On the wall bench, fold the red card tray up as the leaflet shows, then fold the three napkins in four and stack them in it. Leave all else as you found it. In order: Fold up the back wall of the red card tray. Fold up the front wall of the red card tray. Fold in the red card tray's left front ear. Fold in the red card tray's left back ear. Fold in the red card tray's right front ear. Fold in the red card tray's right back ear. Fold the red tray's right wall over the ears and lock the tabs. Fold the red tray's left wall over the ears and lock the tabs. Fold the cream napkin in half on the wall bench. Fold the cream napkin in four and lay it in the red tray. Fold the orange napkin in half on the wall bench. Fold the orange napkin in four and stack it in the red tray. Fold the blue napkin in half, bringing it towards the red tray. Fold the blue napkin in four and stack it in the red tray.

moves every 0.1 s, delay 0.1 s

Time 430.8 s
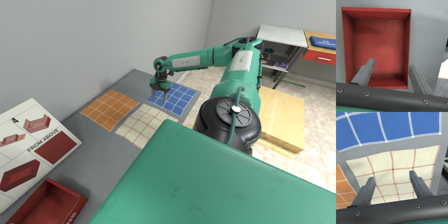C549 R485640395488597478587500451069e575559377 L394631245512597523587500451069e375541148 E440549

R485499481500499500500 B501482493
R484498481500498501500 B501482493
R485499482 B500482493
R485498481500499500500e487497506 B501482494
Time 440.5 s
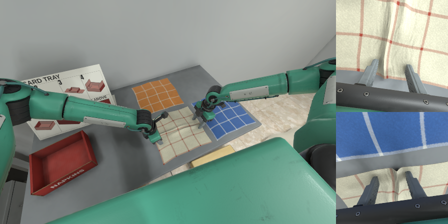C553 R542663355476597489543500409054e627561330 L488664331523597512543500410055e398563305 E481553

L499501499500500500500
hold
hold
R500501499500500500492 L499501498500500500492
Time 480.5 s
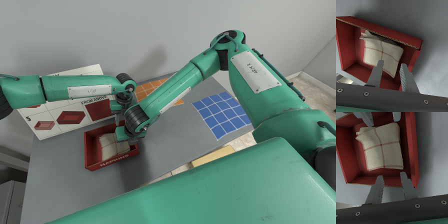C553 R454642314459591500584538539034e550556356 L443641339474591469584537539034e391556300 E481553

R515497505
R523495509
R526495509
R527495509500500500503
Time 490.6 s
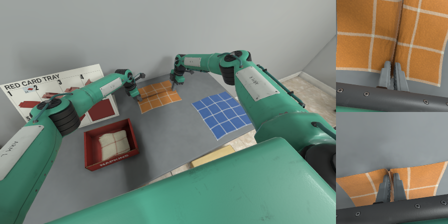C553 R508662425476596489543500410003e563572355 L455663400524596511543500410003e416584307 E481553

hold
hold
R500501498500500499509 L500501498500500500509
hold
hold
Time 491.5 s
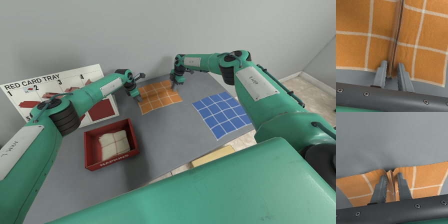C553 R509662425477597489543500410023e563572355 L455663400524596511543500409024e417584307 E481553

hold
R500501498500500500512 L500501497499500500512
hold
L500501498
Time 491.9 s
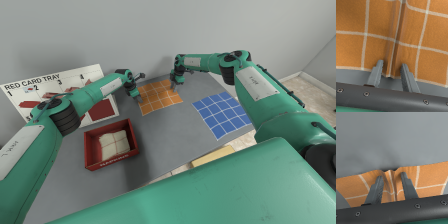C553 R509662425476596489543500409035e563572355 L455663400524597511543500410036e417584307 E481553

hold
R499501498500500500512 L500501498500500500512
hold
hold
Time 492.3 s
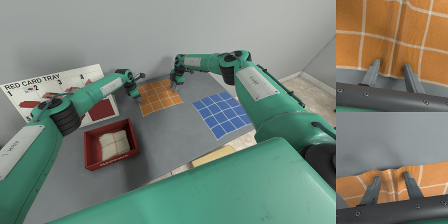C553 R508662425476596489542500409047e563572356 L455663400524597511543500410047e417584307 E481553

hold
R500501498500500499512 L499501498500500500512
hold
hold
hold
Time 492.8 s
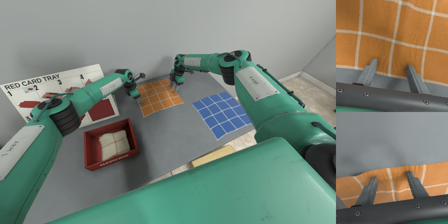C553 R508662425477597489542500409059e563572356 L455663400524597511543500410059e417584307 E481553

R500501498500500500512 L500501498500500500512
hold
hold
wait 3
R500496498 L500497498
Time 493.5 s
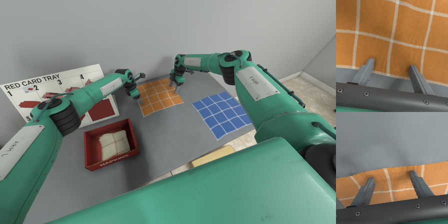C553 R509662425476597489542500409071e563572356 L455663400524597511543500410071e417584307 E481553

R500493498 L500493498
R499492498 L499492498
hold
R500496498 L499497497
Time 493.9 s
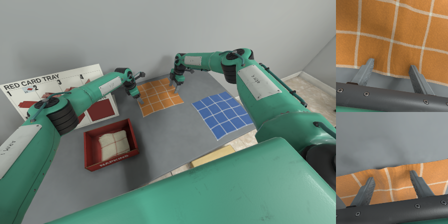C553 R509660424477597489542500409071e564570355 L455661400523597511543500410071e415583307 E481553

R500498498
R500499498500500500484 L500499498500500500484
R499499498
hold
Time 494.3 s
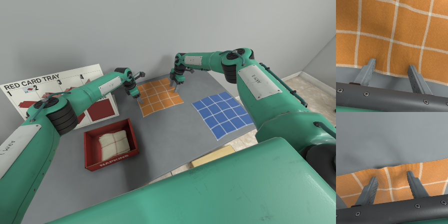C553 R509660424476597489542500409055e564570355 L455661400523597511543500410055e415583307 E481553

hold
R500498498500500500484 L499499498500500500484
R500499498
R500500498 L500500498
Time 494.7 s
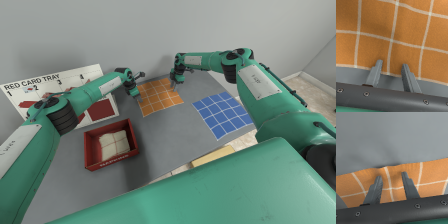C553 R509660424476597489542500409039e564570355 L455661400523597511543500410039e416583307 E481553

R500501498
L499500498
L499500498
hold
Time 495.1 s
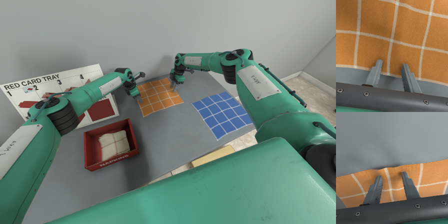C553 R509661424476596489542500409039e564570355 L455661400523597511543500410039e416583307 E481553

hold
hold
R500502498 L499502498
R500505498 L499505498
R499504498 L500504498
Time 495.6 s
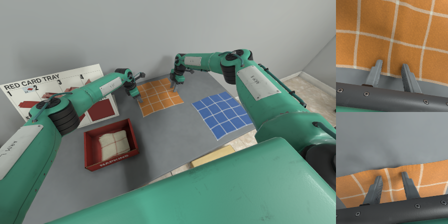C553 R509662424476596489542500409039e563571355 L455662400523597511543500410039e417584307 E481553

R499501498
hold
hold
R500501498500500500493 L500501497500500500493
hold
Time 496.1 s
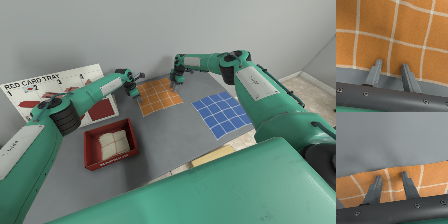C553 R509662425476596489542500409039e563572355 L455663400523597511543500410039e417584307 E481553

hold
hold
R500501498500499499493 L500501498500500500493
hold
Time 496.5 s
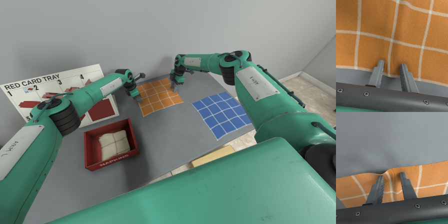C553 R509662425476596489542500409025e563572355 L455663400523597511543500410025e417584307 E481553

hold
hold
R500501497500500500494 L500501498500500500494
hold
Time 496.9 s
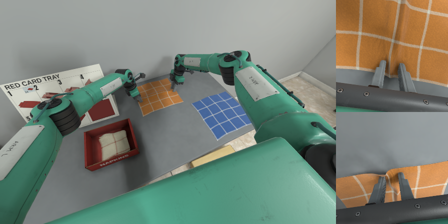C553 R509662425477597489543500410019e563572355 L455663400523597511543500410020e417584307 E481553

hold
hold
R499501498500500500493 L500501498500500500493
hold
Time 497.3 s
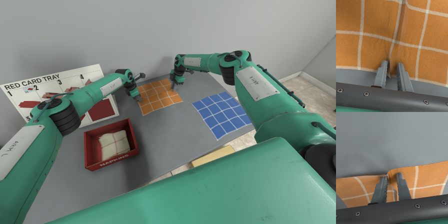C553 R509662424477597489543500410012e563572355 L455663400523597511543500410013e417584307 E481553

hold
hold
R500501498500500500496 L500501498500500500496
hold
L500501498500500500497
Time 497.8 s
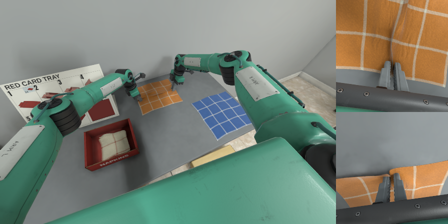C553 R508662425476596489543500410008e563572355 L455663400523597511543500410008e417584307 E481553

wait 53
R500500498 L500500498
R500498498 L500498498
hold
R500497497500500500495 L500497498
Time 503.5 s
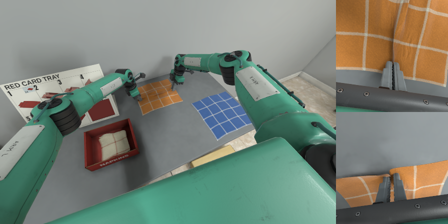C553 R508662424476596489543500410007e563571355 L455662400523597511543500410002e417584307 E481553

hold
R500497498 L499497497
hold
hold
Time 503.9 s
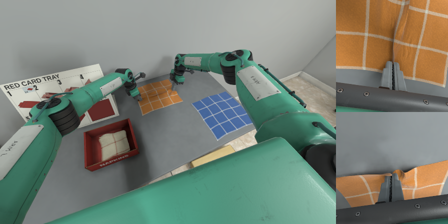C553 R509661424476596488543500410002e564571355 L455662400523597511543500410002e416583307 E481553

hold
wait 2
R500494498 L500495498
R500490497 L500491498
R500487497 L499487497
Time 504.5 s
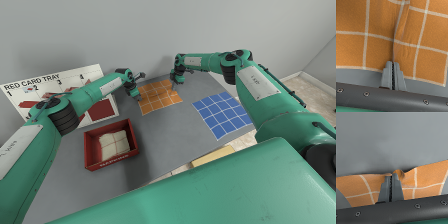C553 R509660424476596488543500410002e565570355 L455661400523597511543500410002e416582307 E481553

R501487497 L499486496
R500485497 L499485496
R501483497 L501483496
R501480495 L501480495
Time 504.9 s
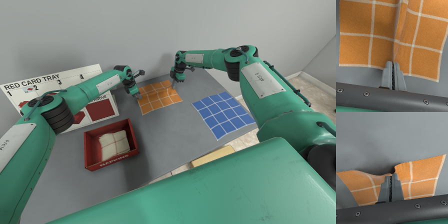C553 R509656424476596489543500410002e567567356 L455656399523597511543500410002e413580307 E481553

R502477494 L501476494
R503473493 L502473492
R504470490 L503471490
R505467487 L504468487
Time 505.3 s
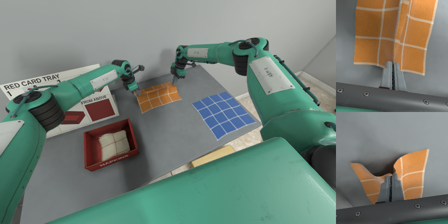C553 R510646421476596489543500410002e574558355 L456646397523597511543500410002e406573306 E481553

R507466483e518474496 L506467483
R510466478 L509466477
R512468472 L511469471
R515474466 L514474465500501499500
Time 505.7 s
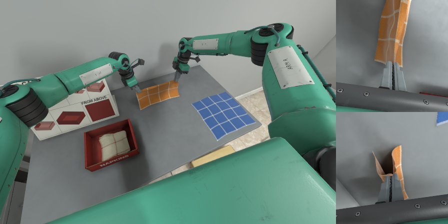C553 R514633414476596489543500410002e586547352 L459633389523597511543500410002e397566303 E481553

R517480461 L517480461
R519487457e534484484 L519487457
R520491453e536488482 L520491454e485489494
R521495452e539501480 L520495452
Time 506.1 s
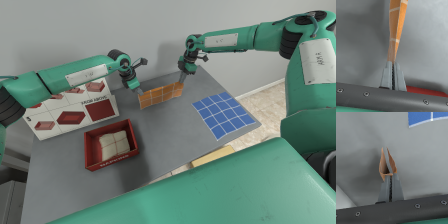C553 R520626400476596489543500410002e598540348 L466626375524597511543500409002e391562300 E481553

R521497452e539506479 L521497452
R521499453 L521500453
R520499455 L520499455
R519500457e531509478 L518499457
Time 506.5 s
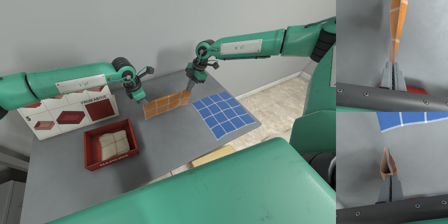C553 R530624379476596489543500410002e618540336 L476625354523597511543500410002e386557297 E481553

R518500458e529513478 L517499459
R516500461 L516500461
R515500464 L516501464
R514501468 L514502468
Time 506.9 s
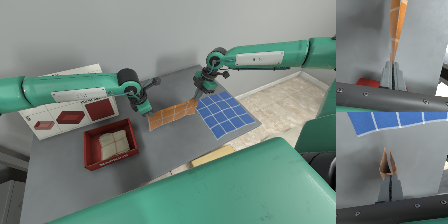C553 R538625362476596489543500410002e631545326 L483625338523597511543500410002e386557297 E481553

R512502471 L512502471
R511502475 L510502474
R509502478 L509502477
R508502480 L508502480
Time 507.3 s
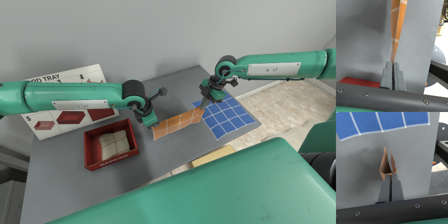C553 R543626353476596489543500410002e636547321 L488626328523597511543500410002e387557298 E481553

R507502482 L507502482
R505501485 L505502485e505498503
R504501488 L504502487e503499502
R504501489e506505493 L504501490
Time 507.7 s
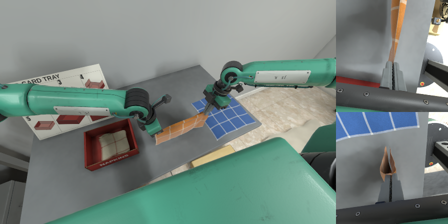C553 R546627345476596488543500410002e641549315 L492627320523597511542500409002e389557300 E481553

R503501491 L503501491
R502501494 L502501493
hold
hold
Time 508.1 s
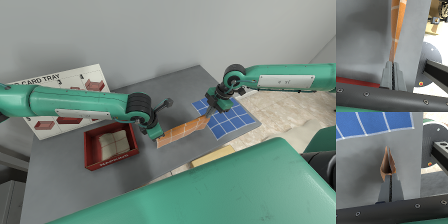C553 R547628342476596488543500410002e642551313 L493628318523597511543500409002e390558300 E481553

hold
hold
R500499498
L499500499
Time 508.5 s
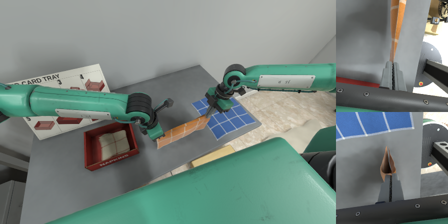C553 R547628342476596488543500410002e642551313 L493628318523597511542500409002e390558300 E481553

hold
hold
R499499499
hold
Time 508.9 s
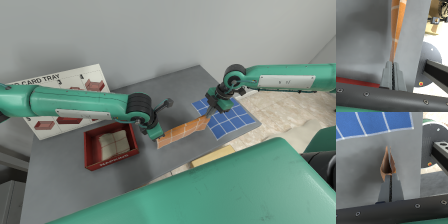C553 R547628342476596488543500410002e642551313 L493628318523597511542500409002e390558300 E481553

hold
hold
hold
R497504504499500499500 L496505505498500499500
R494510511497500498500 L493510511496500498500
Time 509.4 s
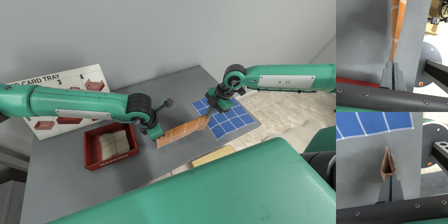C553 R547628342476596488543500410002e642551313 L493628318523597511542500409002e390558300 E481553

R490515517493500496500 L490515517493500497500
R489516521490500495500 L489516522491500496500
R488518523488500494500 L488518524488500494500
R488519524487500494500 L488520524486500493500
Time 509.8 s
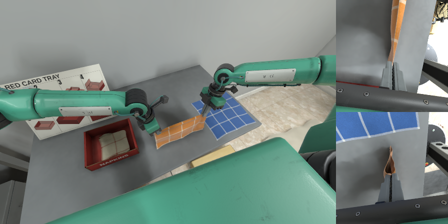C553 R544634350482596477542486410002e630550328 L489635326528596500542487410002e386566297 E481553

R488521524486500493500 L487522523485500493500
R489523523485500493500e452509538 L487524523485500493500
R489525522485500493500e450512535 L488525522485500493500
R489525522486500493500 L489526521485499494500
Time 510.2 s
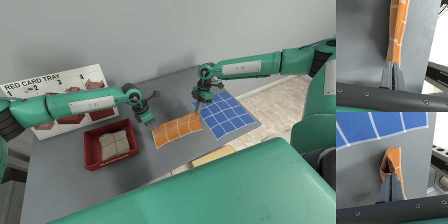C553 R539644361491590457540463416002e611553342 L484645336539590479539463416002e388578296 E481553

R490524520486500492500 L490524520485500494500
R491522519485500492500 L490522519486500493500
R491520517485500493500 L491520517486500493500
R492517515486500493500 L492518515485500494500
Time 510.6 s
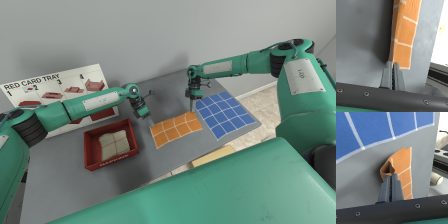C553 R535654370500578438535442427002e591563351 L480654345547579461535442426002e397589297 E481553

R494513512487500493500 L493513512486500494500
R495509509488500494500 L495509509488500495500
R496504505492500496500 L496505505492500497500
R497501501496499498500 L498501502496500498500
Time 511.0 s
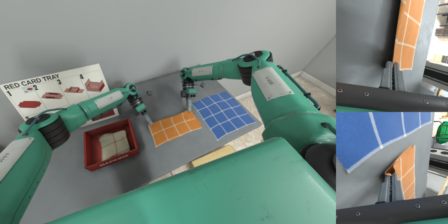C553 R532659375506566425529427438002e578572353 L478659350553566448529427438002e407594300 E481553

hold
R500499498500500499500 L499499498
hold
hold
